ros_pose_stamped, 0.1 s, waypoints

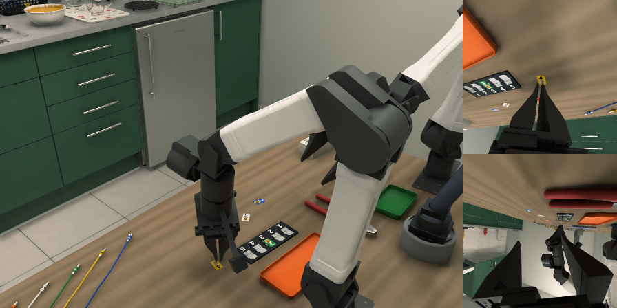R 264 -9 83, 45 76 -47, -89 36 -28, 75. L 302 296 27, 21 -20 -96, 69 72 0, 6. Camera -110 805 630, 52 -69 -50, -80 -60 0
right_pose: {position: {x: 0.2643, y: -0.0094, z: 0.0831}, orientation: {x: -0.536, y: 0.670, z: 0.179, w: 0.483}}
right_gripper: {position: 0.0750}
left_pose: {position: {x: 0.3025, y: 0.2962, z: 0.0268}, orientation: {x: 0.370, y: 0.918, z: -0.054, w: 0.134}}
left_gripper: {position: 0.0055}

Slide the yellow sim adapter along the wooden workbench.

right_pose: {position: {x: 0.2643, y: -0.0093, z: 0.0831}, orientation: {x: -0.536, y: 0.670, z: 0.179, w: 0.483}}
left_pose: {position: {x: 0.2995, y: 0.2963, z: 0.0172}, orientation: {x: 0.370, y: 0.918, z: -0.056, w: 0.132}}
